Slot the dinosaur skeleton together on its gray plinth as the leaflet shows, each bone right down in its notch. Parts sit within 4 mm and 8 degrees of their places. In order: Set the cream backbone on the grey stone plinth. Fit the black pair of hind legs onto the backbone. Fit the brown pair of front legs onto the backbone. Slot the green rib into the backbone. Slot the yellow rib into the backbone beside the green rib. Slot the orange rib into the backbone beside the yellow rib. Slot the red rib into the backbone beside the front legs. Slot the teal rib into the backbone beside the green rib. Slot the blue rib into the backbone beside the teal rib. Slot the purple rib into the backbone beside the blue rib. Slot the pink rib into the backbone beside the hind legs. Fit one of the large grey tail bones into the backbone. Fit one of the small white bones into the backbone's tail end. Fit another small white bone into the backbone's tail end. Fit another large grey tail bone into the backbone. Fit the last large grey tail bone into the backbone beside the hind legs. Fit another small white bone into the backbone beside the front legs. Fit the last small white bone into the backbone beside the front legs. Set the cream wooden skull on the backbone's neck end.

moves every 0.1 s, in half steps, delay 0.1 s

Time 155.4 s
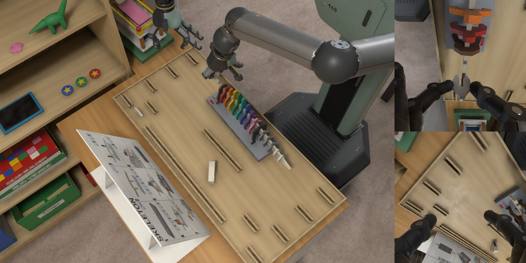C562 R464764474500598482600499496066t500458645i523602629m500541647r477599632e498687551 L502776452488597523417503444021t500522645i523416643m500484646r477415642e570689393

Rr500501499
hold
L500498497
L499498496
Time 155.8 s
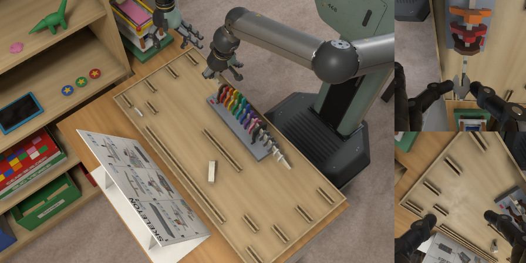C562 R464764474500598482600499496066t500458645i523602629m500541647r477602629e498687551 L501776452488597523417503444021t500522645i523416643m500484646r477415642e570689393

hold
hold
hold
L504500502496500505500
L504504502491498512500
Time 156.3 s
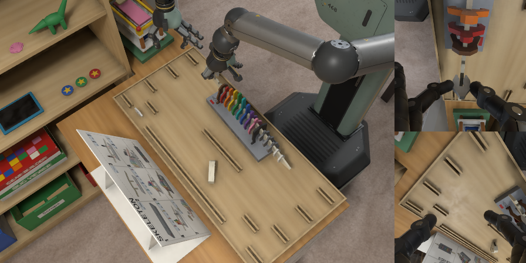C562 R464764474500598482600499496066t500458645i523602629m500541647r477602629e498687551 L501776451488597523417503444021t500522645i523416643m500484646r477414642e570689393

L506508501491498512500
L504510499
L503510500498500501500
L502508499
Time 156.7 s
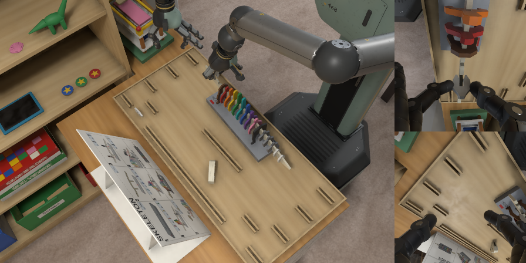C562 R464764474500598482600499496066t500458645i523602629m500541647r477602629e498687551 L501778451482597518418495443021t500522645i523416643m500484646r477414642e570689393

L503508500
L503508500
L503508500
L504508499
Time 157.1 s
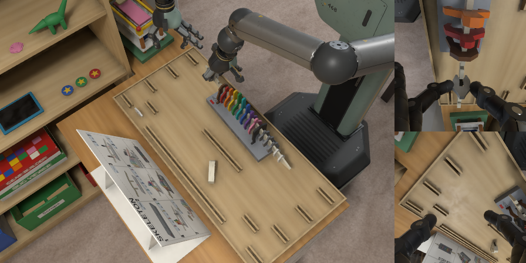C562 R464764474500598482600499496066t500458645i523602629m500541647r477602629e498687551 L501780451482597518418495443021t500522645i523416643m500484646r477414642e569690393

L504510499
L503510500
L503508500
L503508500
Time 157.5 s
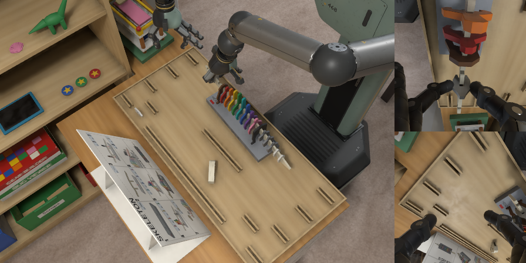C562 R464764474500598482600499496066t500458645i523602629m500541647r477602629e498687551 L501783451482597518418495443021t500522645i523416643m500484646r477414642e569692393

L504508499
L504508499
L503506498
hold
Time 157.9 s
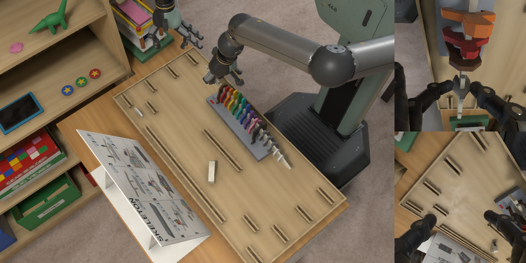C562 R464764474500598482600499496066t500458645i523602629m500541647r477602629e498687551 L501785451482597518418495443021t500522645i523416643m500484646r477414642e569693393

hold
R500500497 Lt500488496m500518493r500497498
R491508485500508500500t500504500m500496500 L504498499501500502500t500494498i500498499m500509497r500499499
R480518470497518500500t500507500m500493500e489500473 Lt500501500i500499500m500501500r500499500
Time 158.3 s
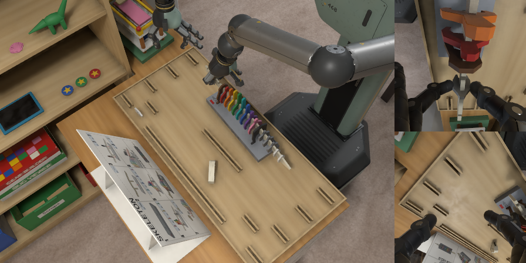C562 R464764474500598482600499496066t500458645i523602629m500541647r477602629e498688551 L501785451482597518418495443021t500522645i523416643m500484646r477414642e569693393

R474524459492536499500t500510500m500490500e488508474 Lm500499500
R472526461488554497500t500512500m500489500e490518487 Lt500501500
R476524465485562497500t500512500m500488500e492524493 Lt500501500i500501500
R477522467483564501500t500512500m500488500e494524499 L503492500t500502500i500498499m500498499r500498499
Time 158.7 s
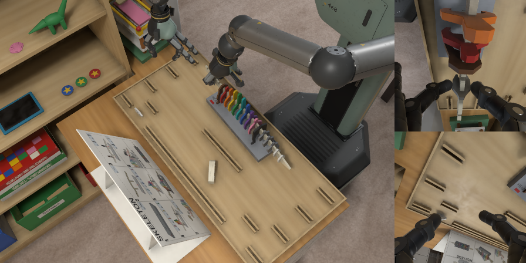C562 R458770466496597478596497471049t500466645i523602629m500532647r477602629e495689546 L501785451481597518418495443024t500523645i523415643m500482647r477414642e569693392

R480520467484562502500t500512500m500488500 L503468498t500506500i500495497m500493499r500496497
R481520469485562504500t500504499i500499501m500494498 L507442490499498498500t500510500i500488492m500488500r500490493
R481520469486564505500t500501500i500501500m500498500 L522422463499492498500t500511500i500492494m500487500r500494495
R484520469486562508500t500502500m500498500 L540414434499484498500t500512500i500489491m500488500r500488490
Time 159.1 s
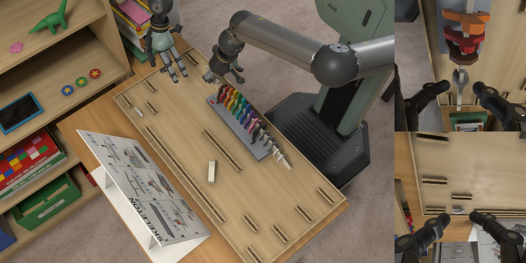C562 R452775459484595472571492430024t500478645i523602629m500519647r477602629e494694545 L502779450482597518418495443034t500528645i523411640m500476646r477411640e570690392

R486520468487562510500t500502500i500499500m500497500 L553424409500478497500t500510500i500491493m500490500r500492493
R484520469487562510500t500507498i500497502m500490496r500496503e488506459 L561444392499476496500t500506500r500492493
R483520468489562511500t500502500i500501499m500499500r500500499 L565460384499474496500i500496496
R482520471490564513500t500502500i500503497m500498500r500501500 L567470383499472496500i500498498r500497498e578478425
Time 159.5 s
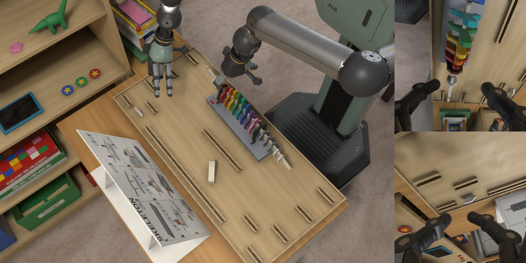C562 R448780452465591475533487406019t500479645i523600632m500516646r477602630e492697539 L512764432481597514427496431058t500539645i523400631m500464646r477400631e582681376

R484522469491564512500t500505499i500502498m500493499r500498502 L567478383499470496500
R484522469493562513500t500499501i500504497m500501501r500502499 L567484383499470496500
R483524468495562514500t500500501i500503498m500504501 L567490383499472496500
R482524466497562515500i500503498e507520368 L567494383499472496500e587486456
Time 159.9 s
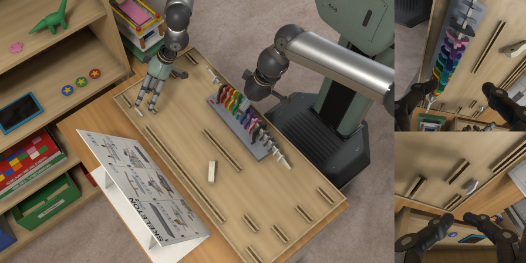C562 R443785446449585490487481403010t500483644i523598633m500511645r477601631e489699521 L527759407480597510444497417060t500540645i523398629m500462646r477397629e601678360

R480526465499562516500i500503497e522514352 L567498383501472494500e588486463
R479528466501562514500i500502498e538520340 L567498383501472494500e586500464
R481526469503550513500i500503497e549526357 L557504401499478496500e568510470
R485524474503540510500e553538379 L545506420499482498500e554508481
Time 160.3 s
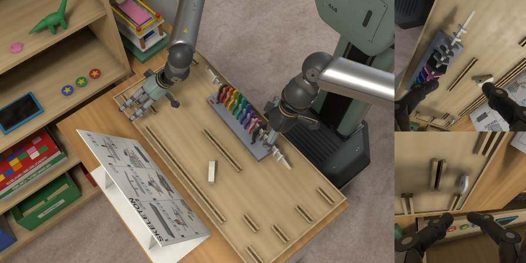C562 R437791439442580516446477419018t500482645i523600632m500517646r477603629e494703491 L541758381482598507463499407060t500540645i523398629m500462646r477397629e622677350

R483522478502534509500e557554393 L540506431499484498500e548494491
R488526484499522506500 L542508430500486497500e547498492
R494526492500508503500 L542510427500488497500e546510487
R496520498 L535516440499490498500
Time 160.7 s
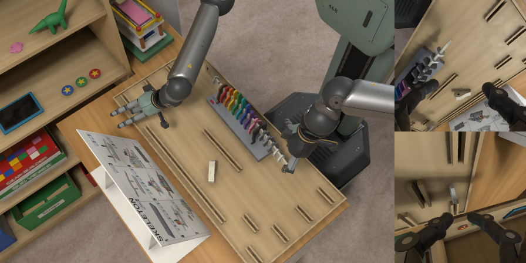C562 R434797433443576532429474434018t500482645i523600631m500517646r477603629e505712470 L551760364482598505475500403060t500540645i523398629m500462646r477397629e635677347

L524518462
L512514483
hold
L500498503
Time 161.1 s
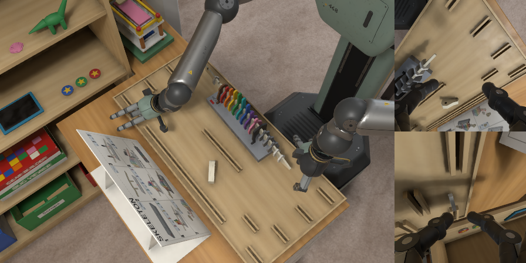C562 R433800432443575532429474434018t500482645i523600631m500517646r477603629e507715468 L557764354483598504479500402060t500540645i523398629m500462646r477397629e641681345

hold
hold
hold
hold
R502498506 L499498506
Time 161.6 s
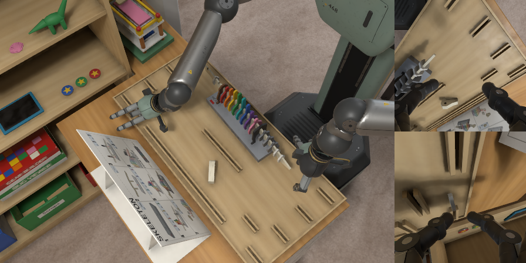C562 R433800432443575532429474434018t500482645i523600631m500517646r477603629e507715468 L557764354483598504479500402060t500540645i523398629m500462646r477397629e641680345

hold
R502498506 L499498506
hold
hold
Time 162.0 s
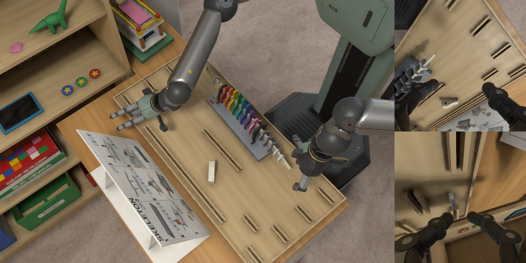C562 R433800433443575532429474434018t500482645i523600631m500517646r477603629e506715468 L556764355483598504479500402060t500540645i523398629m500462646r477397629e641680345

R504502505502500499500
R506508505
R505514504502500499500
R502518503
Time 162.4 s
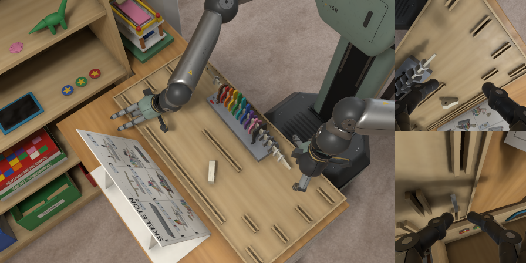C562 R434801433443576533429475434018t500482645i523600631m500517646r477603629e507716468 L556764355483598504479500402060t500540645i523398629m500462646r477397629e641680345

R502520503
R502518503
R501514504
R501512504
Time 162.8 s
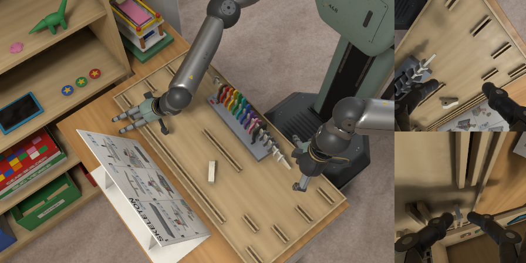C562 R434805433443576533429476434018t500482645i523600631m500517646r477603629e508719466 L556764355483598504479500402060t500540645i523398629m500462646r477397629e641680345

R502508503
R502504503
hold
hold
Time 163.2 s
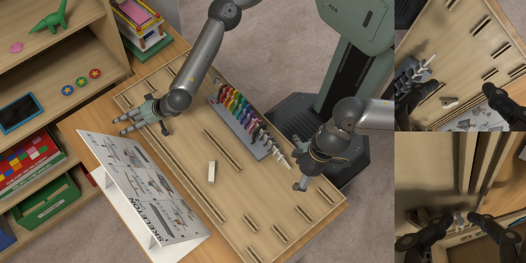C562 R434807433443576533429476434018t500482645i523600631m500517646r477603629e509721465 L556764355483598504479500402060t500540645i523398629m500462646r477397629e641680345

hold
R502498506499500498500t500504500i500502498m500497500
Rt500506500m500495500
hold
R502498503t500506500m500495500
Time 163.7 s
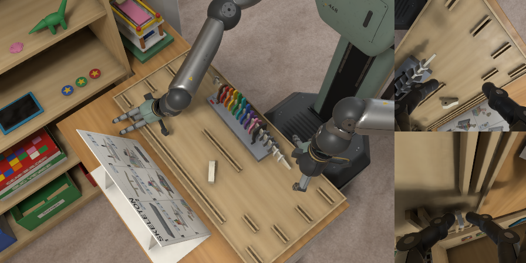C562 R434807433444576533429476434012t500485645i523600632m500514647r477603629e509721466 L556764355483598504479500402060t500540645i523398629m500462646r477397629e641680345

Rt500506500i500503497m500495500
Rt500506500m500495500
Rt500506500m500495500
Rt500503498i500503497m500495497r500499501
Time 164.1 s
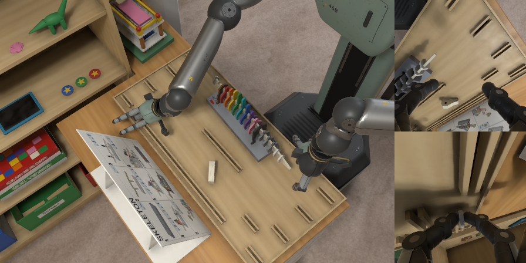C562 R434807433444576533429476434003t500490646i523599632m500511647r477603629e509721466 L556764355483598504479500402060t500540645i523398629m500462646r477397629e641680345

R502492503501500502500t500506496i500501499m500489494r500497503
R502486503t500509495i500497502m500484492r500493506
R502478503i500495504m500486493r500492506
R502474506i500494504m500486494r500493506
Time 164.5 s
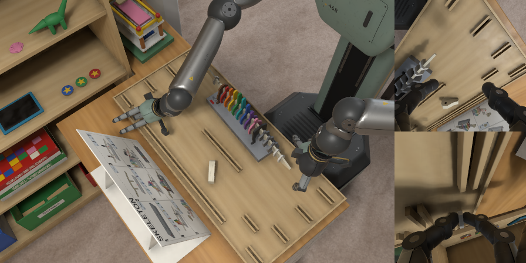C562 R434806433443575533429476434001t500490645i523595635m500509646r477599633e509720465 L556764355483598504479500402060t500540645i523398629m500462646r477397629e641680345

R502472506i500496503r500494505
R504476505r500493504
R502486503
hold
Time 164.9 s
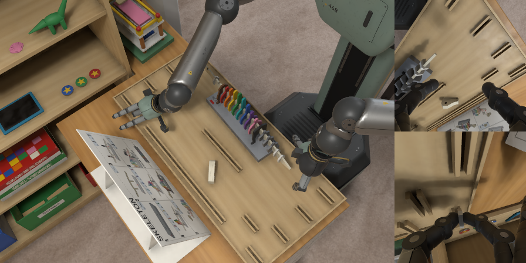C562 R434801433443575533429476434001t500490645i523589640m500509646r477590640e507716467 L556764355483598504479500402060t500540645i523398629m500462646r477397629e641680345

hold
hold
R510474503494500495500i500499500r500505497
R518450501489500489500
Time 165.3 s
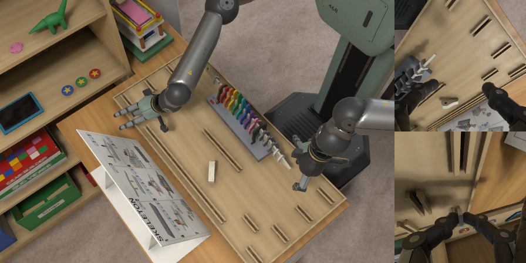C562 R434800433444576533429476434001t500490645i523590640m500509646r477583643e507716467 L556764355483598504479500402060t500540645i523398629m500462646r477397629e641680345

R534444502478500474500
R552452495465498461500i500496502e456432584
R559462495457498457500i500494503e457438596
R564480494457498457500e467460591
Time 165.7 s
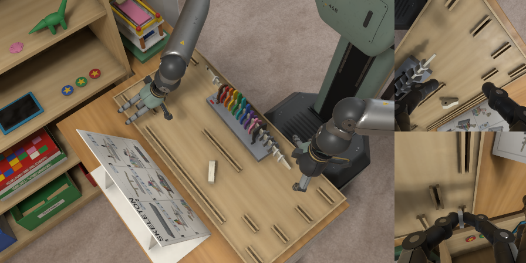C562 R443789431461591516425479438001t500490645i523587641m500509646r477588641e498703481 L556764355483598504479500402060t500540645i523398629m500462646r477397629e641680345

R562492492456498456500i500494503e471488593
R561496491455498454500i500495502e474510598
R561504494455498454500e477536598 L501498502
R561508494454498457500
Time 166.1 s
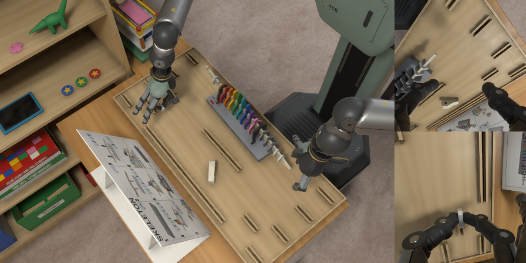C562 R457788429492599485420485443001t500490645i523580644m500509646r477588640e491698503 L556764355483598504479500402060t500540645i523398629m500462646r477397629e641681345

R558512493454498460500
R561516494453498458500
R564520491451498459500
R565524490452498461500
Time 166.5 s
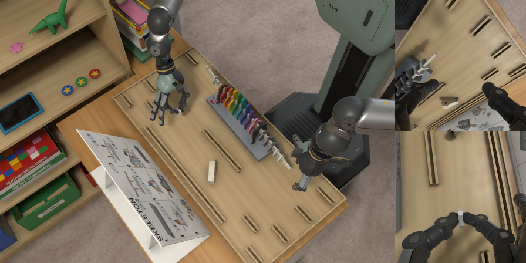C562 R471791426522586453417491445001t500490645i523578645m500509646r477588640e489710523 L556764355483598504479500402060t500540645i523398629m500462646r477397629e641680345

R567532492458498464500
R562538492462498471500
R542536493477500483500
R523530497
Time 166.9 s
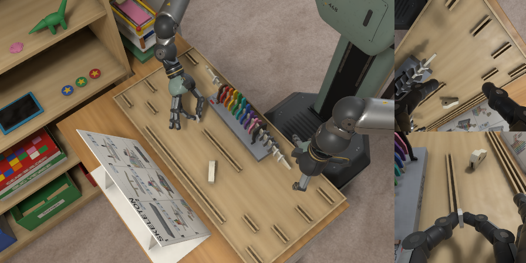C562 R484797424540562433416496446001t500490645i523578645m500509646r477588640e491725536 L556764355483598504479500402060t500540645i523398629m500462646r477397629e641680345

R512518499
hold
hold
hold
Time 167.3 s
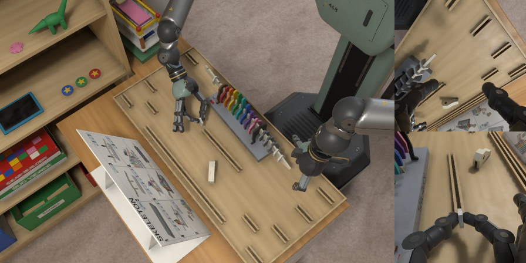C562 R486800423541561432416496446001t500490645i523578645m500509646r477588640e492728536 L556764355483598504479500402060t500540645i523398629m500462646r477397629e640680345

hold
hold
R502498499
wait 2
Rt500510496i500499501m500487495
hold
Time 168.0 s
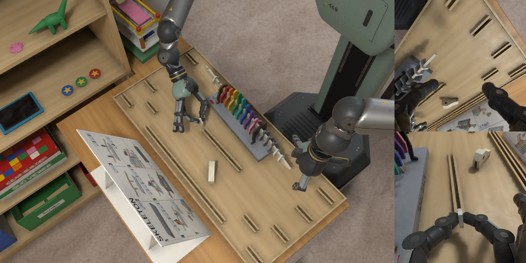C562 R486800423541561432416496446001t500490645i523578645m500509646r477588640e492728536 L556764355483598504479500402060t500540645i523398629m500462646r477397629e640680345

R503498500
R505500496
R508500494
R510500493
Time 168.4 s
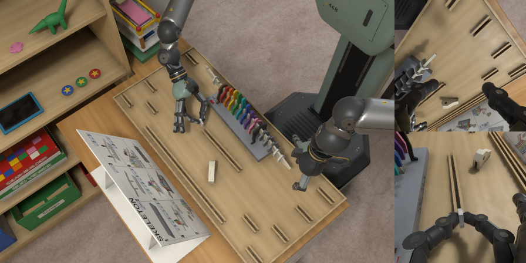C562 R486800422541561432416496446001t500491645i523577645m500510646r477588640e492729536 L556764355483598504479500402060t500540645i523398629m500462646r477397629e640680345

R508498491
R508498491
R507498492
R507498492
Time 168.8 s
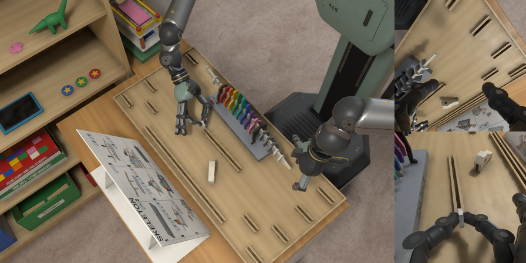C562 R488800420541561432416496446001t500491645i523577645m500510646r477588640e492729535 L556764355483598504479500402060t500540645i523398629m500462646r477397629e640680345

R507498492e496496488
R508500494
R505502496
R504504499
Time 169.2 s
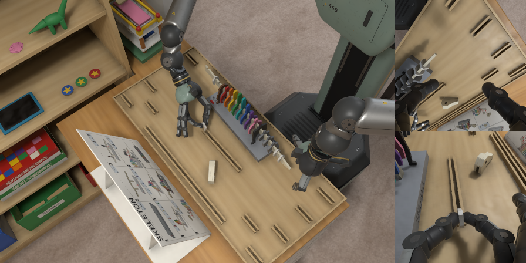C562 R489801419541561432416496446001t500491645i523577646m500510646r477588640e492729534 L556764355483598504479500402060t500540645i523398629m500462646r477397629e640680345

R503504500
R501504502
R501506502
R501508502
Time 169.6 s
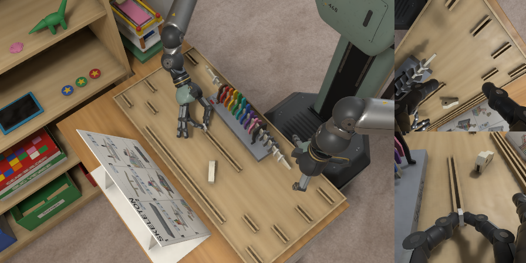C562 R489802419541561432416496446001t500491645i523577646m500510646r477588640e492729533 L556764355483598504479500402060t500540645i523398629m500462646r477397629e640680345

R503508500
R503506500
R501504502
R501504502
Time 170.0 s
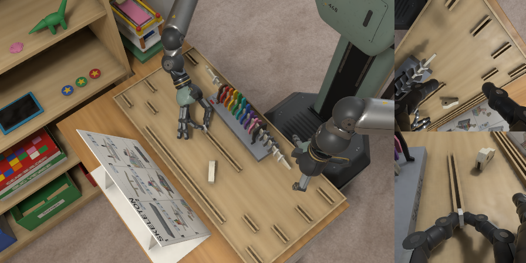C562 R489804418541561432416496446001t500491645i523577646m500510646r477588640e492730533 L556764355483598504479500402060t500540645i523398629m500462646r477397629e640680345

R501504502
R501502502501500502500
R501498502500500500500
R501498502500500500500
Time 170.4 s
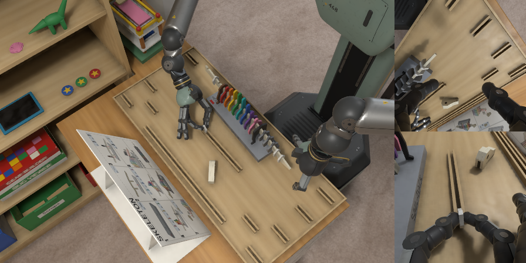C562 R489804418540561432416496446001t500491645i523577646m500510646r477588640e492731532 L556764355483598504479500402060t500540645i523398629m500462646r477397629e640680345

hold
hold
hold
hold
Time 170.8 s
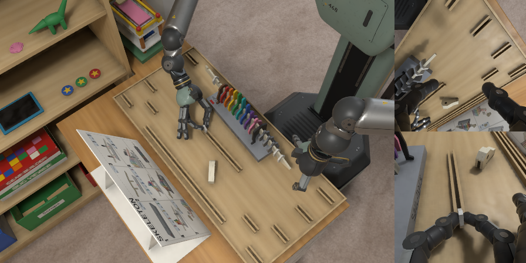C562 R489804419540561432416496446001t500491645i523577646m500510646r477588640e492731533 L556764355483598504479500402060t500540645i523398629m500462646r477397629e640680345

Rt500506497m500491496
R503498500497500500500t500501499m500498499
Rt500499500m500501500
hold
Rt500499500m500501500
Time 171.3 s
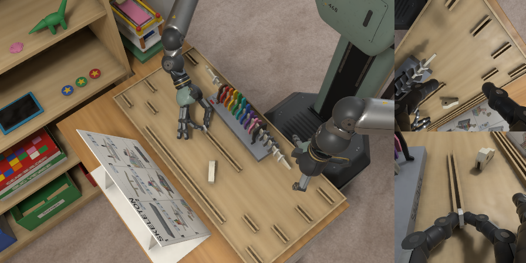C562 R489804418541560431416495446004t500490645i523577646m500511647r477588640e492731533 L556764355483598504479500402060t500540645i523398629m500462646r477397629e640680345

Rt500499500
Rt500496500m500503500
R501496502t500491500i500510495m500507500r500506496
R501474502501500502500t500489500i500515491m500510500
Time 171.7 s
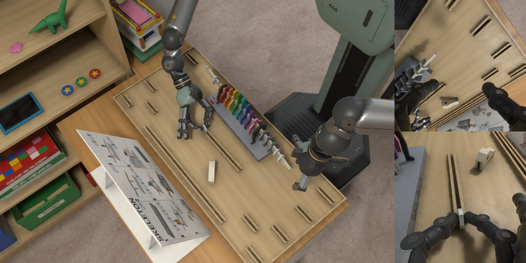C562 R489804418541560431416495446008t500488645i523578645m500513647r477588640e492731533 L556764355483598504479500402060t500540645i523398629m500462646r477397629e640680345

R503450500504496502500t500487500i500519488m500512500r500511492
R502446496512478509500t500487500m500512500
R501454494519460515500t500487500i500511492m500512500r500507494
R501458492524450522500t500490500i500507494m500509500r500507494
